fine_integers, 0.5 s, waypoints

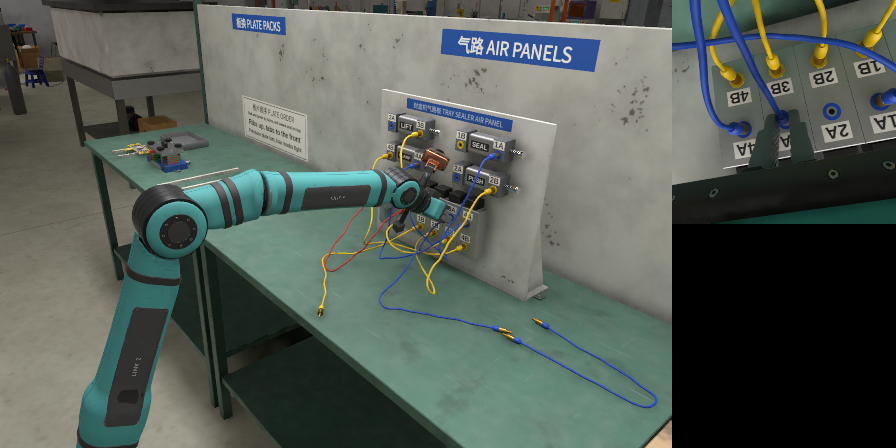R 963 271 1029, 76 30 -58, -37 93 0, 12. Base. Camera 318 -902 1597, 25 88 -41, 96 -28 0
96256,27148,102928,-4133,21547,2169,1249,0,0,0

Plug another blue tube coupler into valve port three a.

97754,27749,102694,-4112,21490,2178,0,0,-1,-1
